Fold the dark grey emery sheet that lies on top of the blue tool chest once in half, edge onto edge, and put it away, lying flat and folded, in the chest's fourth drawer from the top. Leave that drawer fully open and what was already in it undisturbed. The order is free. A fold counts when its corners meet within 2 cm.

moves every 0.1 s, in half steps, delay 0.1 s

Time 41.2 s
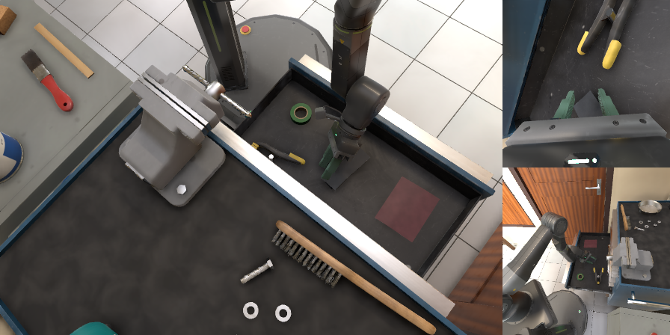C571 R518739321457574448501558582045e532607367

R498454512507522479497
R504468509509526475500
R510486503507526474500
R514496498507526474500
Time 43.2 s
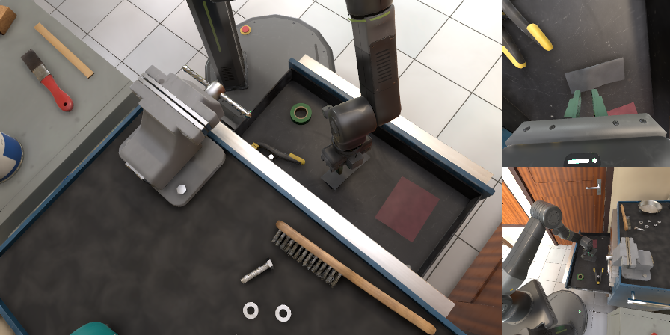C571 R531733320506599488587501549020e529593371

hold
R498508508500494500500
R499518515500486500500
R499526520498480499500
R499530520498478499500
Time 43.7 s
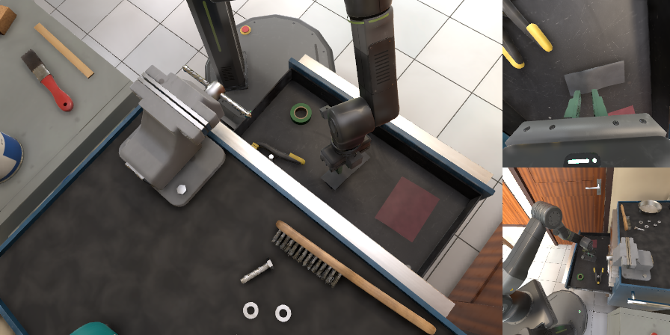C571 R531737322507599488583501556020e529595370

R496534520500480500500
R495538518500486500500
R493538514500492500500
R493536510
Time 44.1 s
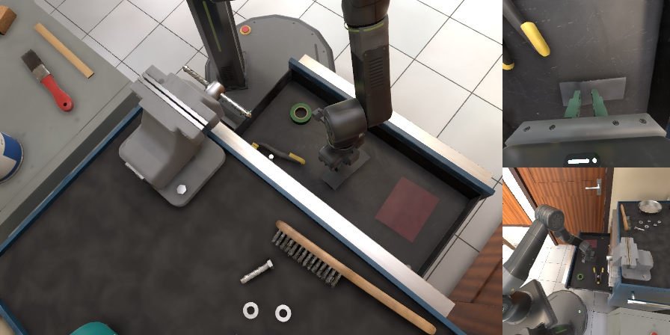C571 R530744326508599489576501565020e529601368

R495528506
R497522505
R499516502
R499512502500500500525
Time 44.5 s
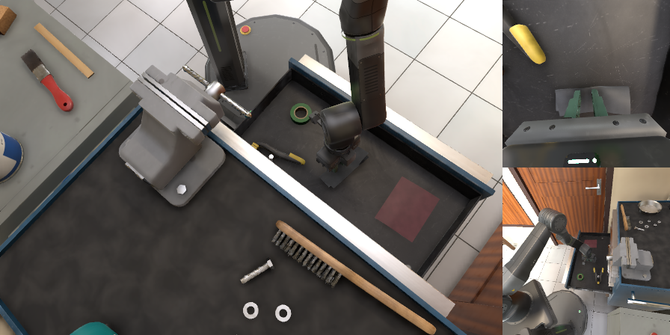C571 R529749326508599489575501566020e529604367

hold
hold
hold
hold
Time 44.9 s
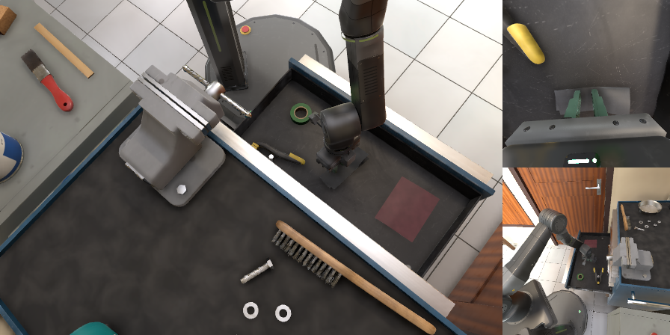C571 R529749326509599488575501566036e529604367

hold
R500508504502502501526
hold
R502508505500500500500
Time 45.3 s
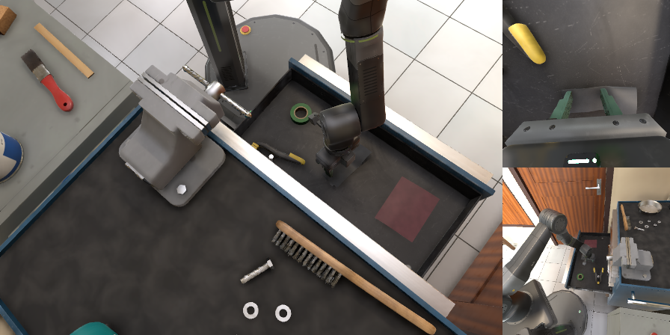C571 R529749326508599489576501565069e529604367

hold
R500508504500500500540
hold
hold
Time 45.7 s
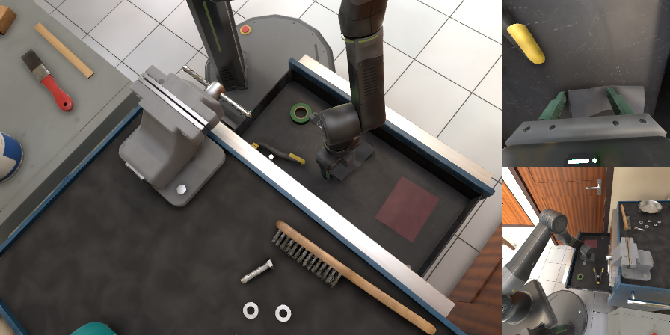C571 R529749326509599490576500566109e529604367

hold
hold
hold
R498484504
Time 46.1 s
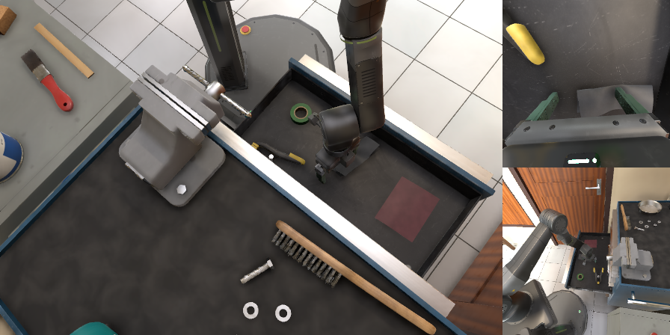C571 R529749326510599490575499566109e528605366

R500460504
R500440504
R499426506
R500414518
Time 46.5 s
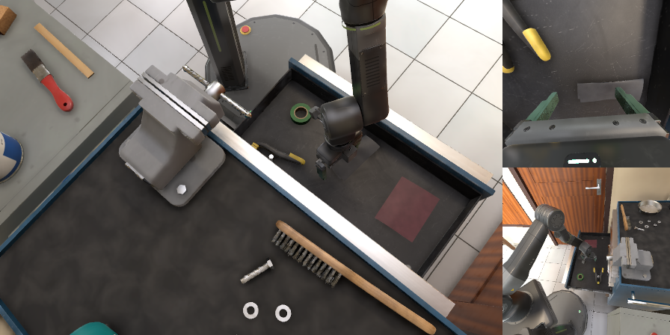C571 R529738327509599489576500565109e528594370

R500408530
R499410536
R498416535
R499434529
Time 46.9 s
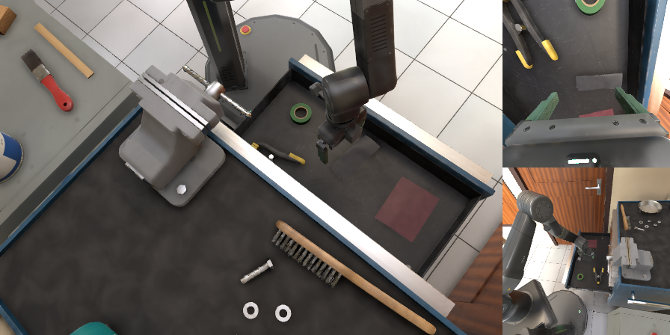C571 R529717335509599489576501565109e526576379

R499456520
R499478511
R501492503
hold
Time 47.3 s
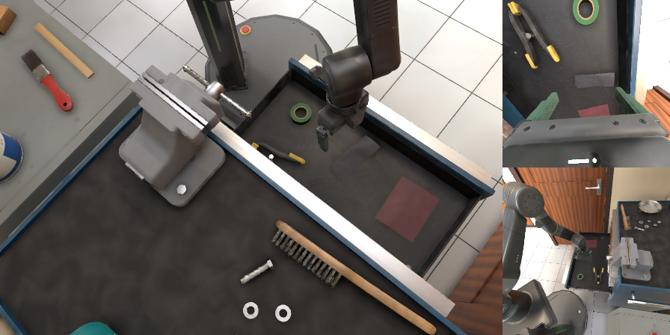C571 R529713336509599489576501565109e526570382

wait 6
R501500503
hold
hold
hold
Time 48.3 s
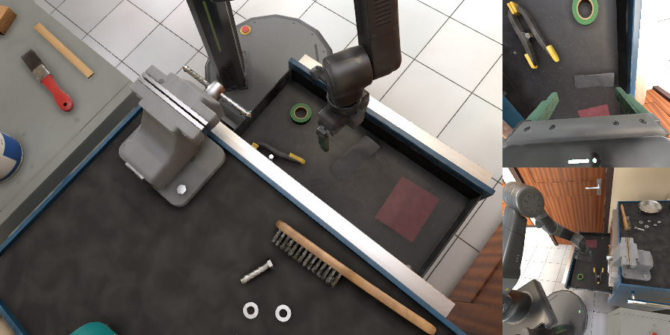C571 R529713336509599489576501565109e526570382

hold
hold
hold
hold
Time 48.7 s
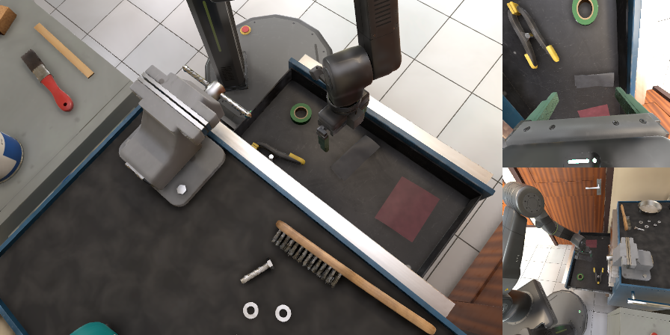C571 R529713336509599489576501565109e526570382

hold
hold
hold
hold
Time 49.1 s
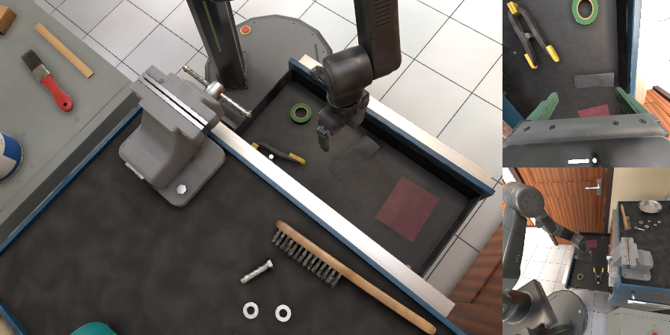C571 R529713336509599489576501565109e526570382

done
